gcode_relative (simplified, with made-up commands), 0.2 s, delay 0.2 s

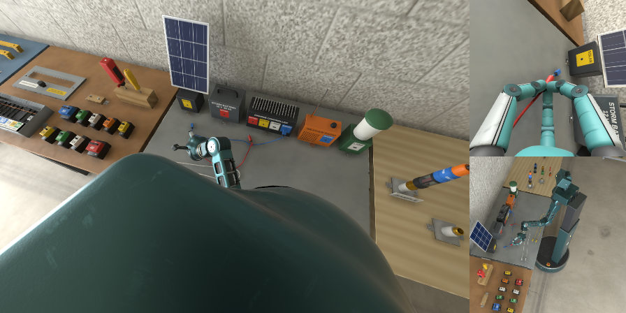R 266 461 43, 30 79 -53, 90 -6 42, 3, tips 0 -11 152, 6 3 150, -9 5 151. Base. Head 41 64. Camera 76 41 720, 33 29 -90, 66 -75 0

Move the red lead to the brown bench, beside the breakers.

G91 G1 X-9.7 Y2.2 Z23.9 A4.1 B-1.1 C3.9 S0.0
M100 (middle) 1.0 0.0 0.0
